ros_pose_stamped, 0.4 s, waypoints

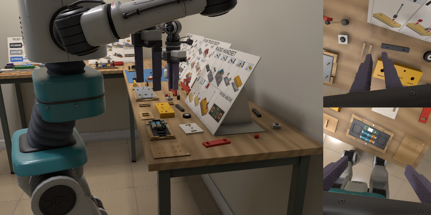R 280 -79 192, 0 0 -100, 0 -100 0, 128. L 520 200 91, 0 0 -100, 16 -99 0, 22. Base. Camera -81 -941 401, 41 86 -30, 90 -43 -2
right_pose: {position: {x: 0.2802, y: -0.0794, z: 0.1924}, orientation: {x: -1.000, y: 0.000, z: 0.000, w: 0.000}}
right_gripper: {position: 0.1280}
left_pose: {position: {x: 0.5198, y: 0.1999, z: 0.0913}, orientation: {x: 0.997, y: 0.080, z: -0.001, w: 0.000}}
left_gripper: {position: 0.0216}
base: {forward: 0.0000, left: 0.0000, turn_left: 0.000}

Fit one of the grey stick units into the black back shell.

right_pose: {position: {x: 0.3041, y: -0.1153, z: 0.1852}, orientation: {x: -0.995, y: 0.096, z: 0.039, w: 0.004}}
right_gripper: {position: 0.0880}
left_pose: {position: {x: 0.5159, y: 0.2451, z: 0.0775}, orientation: {x: 0.999, y: 0.034, z: -0.001, w: 0.000}}
left_gripper: {position: 0.0416}
base: {forward: 0.0005, left: -0.0001, turn_left: 0.000}
